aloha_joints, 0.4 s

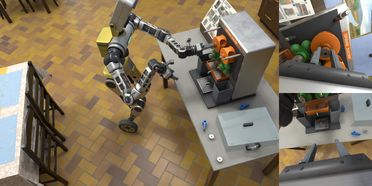R joints 46 42 -14 118 66 -100 9, 480 -214 336, 54 36 -76, 56 -83 0, 60. L joints 70 -8 -60 56 -33 -83 134, 690 47 386, 87 48 0, 26 -46 85, 31. Torso joints 407. Base. Camera 668 -1230 1538, -25 55 -80, 96 26 -12
[1.228, -0.133, -1.052, 0.978, -0.581, -1.455, 2.347, 0.28, 0.810, 0.726, -0.246, 2.066, 1.144, -1.752, 0.154, 0.55, 0.407, 0.000, 0.000, 0.000]

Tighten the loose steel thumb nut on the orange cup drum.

[1.289, -0.104, -1.175, 0.981, -0.455, -1.495, 1.847, 0.00, 0.810, 0.727, -0.245, 2.067, 1.145, -1.752, 0.155, 0.55, 0.407, 0.000, 0.000, 0.000]
